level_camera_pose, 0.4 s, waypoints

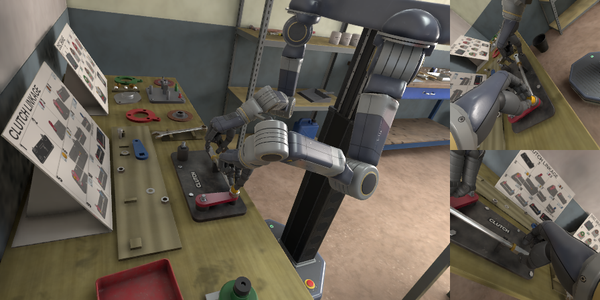R 34 468 775, -25 96 -9, -90 -26 -34, 10, tips 15 30 124, 15 67 126, 6 43 74, -10 40 66, -22 40 59. L 98 453 589, -3 100 3, 35 3 -94, 3, tips 15 -38 124, 24 -56 125, 6 -56 125, -10 -40 66, -22 -40 59. Base. Camera 527, 8 51 85, 99 -15 0
R508617444475596491410474466010t500500500i500500500m500500500r500500500l500500500 L525613397497600503535503406003t500500500i500500500m500500500r500500500l500500500 B500500500

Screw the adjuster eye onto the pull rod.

R508617443471595489411468467012t500498500l501500500 L525616397500600502535502406011i500501501m501485507l501500500 B501500500
